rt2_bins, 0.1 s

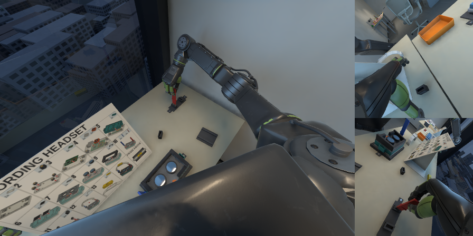R 532 -164 131, 0 0 -100, -49 87 0, 3, tips 15 37 124, 24 55 125, 6 54 125, -10 40 65, -21 39 59. L 229 541 76, 2 0 -100, 88 48 1, 96, tips 15 35 107, 21 -129 108, 4 -130 109, -12 -130 105, -30 -122 87. Base. Head -20 58. Camera 88 -21 622, 50 -18 -85, -34 -94 0

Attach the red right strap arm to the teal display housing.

0 128 128 129 128 128 128 255 128 128 128 128 128 128 128 128 128 128 128 127 128 128 127 128 128 128 128 128 128 0 128 128 128 128 128 128 128 128 128 128 128 128 128 128 128 128 128 128 128 128
